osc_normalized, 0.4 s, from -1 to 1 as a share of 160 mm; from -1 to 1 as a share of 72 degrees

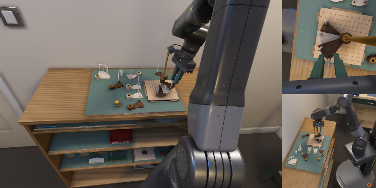R 354 -327 967, 9 19 -98, 91 -42 0, 20. Base. Camera 75 242 1409, 48 -57 -67, -72 -69 7

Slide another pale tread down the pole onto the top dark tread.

[-0.014, -0.166, 0.242, 0.002, 0.002, 0.157, 0.64, 0.000, 0.000, 0.000]
